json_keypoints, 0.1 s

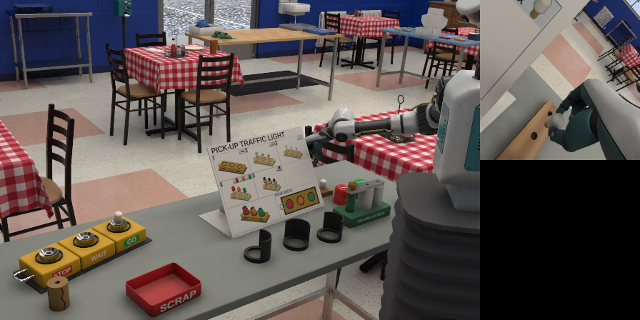R 422 -649 107, 4 -4 -100, 86 -50 5, 10, tips 15 29 124, 15 65 125, 6 43 69, -10 40 61, -21 39 55. Base. Camera 358 1282 854, 16 -92 -37, -98 -19 4
{"arm": {"points": [417.3, -644.9, 226.9, 409.2, -641.9, 106.3, 434.8, -656.8, 107.9], "thumb": [15.2, 29.4, 124.1], "index": [15.1, 64.5, 124.9], "middle": [6.2, 43.4, 68.5], "ring": [-9.5, 40.3, 60.9], "little": [-20.5, 39.0, 54.9]}, "base": [0.0, 0.0, 0.000]}

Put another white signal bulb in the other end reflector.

{"arm": {"points": [435.3, -645.3, 281.0, 443.4, -654.7, 161.2, 460.1, -665.0, 164.8], "thumb": [15.8, 38.1, 121.9], "index": [16.3, 54.6, 121.9], "middle": [6.1, 43.4, 66.5], "ring": [-9.6, 40.4, 58.7], "little": [-20.6, 39.0, 53.2]}, "base": [0.1, 0.0, 0.000]}
